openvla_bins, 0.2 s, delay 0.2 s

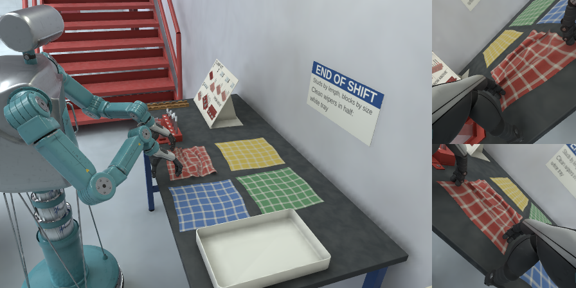R -210 124 1420, -8 88 47, 94 -9 33, 81, tips 15 -1 124, 21 95 125, 4 95 125. L -254 23 1599, -8 88 47, -94 9 -33, 81, tips 15 1 124, 21 -95 126, 4 -95 125. Base. Camera 834, 2 -87 -49

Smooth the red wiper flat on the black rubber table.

128 128 128 128 128 128 223 128 128 128 128 128 128 128 128 128 128 128 128 128 128 128 221 128 128 128 128 128 128 128 128 128 128 128 128
